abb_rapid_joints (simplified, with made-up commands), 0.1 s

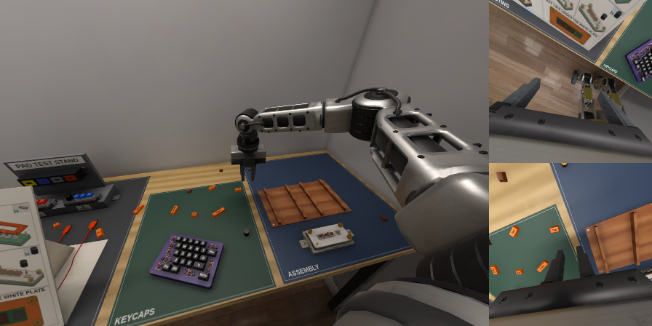R joints 98 45 -110 85 -83 77 61, 506 -267 916, 0 -1 -100, -41 -91 1, 24. L joints 1 114 16 129 -61 87 -139, 297 315 1080, 0 0 -100, 0 -100 0, 110. Torso joints 411. Base. Head -29 36. Camera 118 -42 1300, 71 -39 -58, -48 -88 0
T_ROB_R: MoveAbsJ [98.1,45.5,-109.6,84.7,-83.1,77.1,61.4], v10, fine, tool0;
T_ROB_R: g_MoveTo 23.7;
T_ROB_L: MoveAbsJ [1.1,114.2,16.1,128.6,-60.7,87.4,-138.7], v10, fine, tool0;
T_ROB_L: g_MoveTo 110.0;
Set_torso [410.7];
Set_base [0.0,0.0,0.0];
Set_head [-28.6,35.6];

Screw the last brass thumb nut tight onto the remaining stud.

T_ROB_R: MoveAbsJ [98.2,45.8,-109.6,85.2,-83.3,77.0,61.6], v400, fine, tool0;
T_ROB_L: MoveAbsJ [1.4,114.2,16.1,128.8,-60.6,87.5,-138.6], v150, fine, tool0;
Set_base [30.2,0.8,4.2];
Set_head [-28.5,35.6];
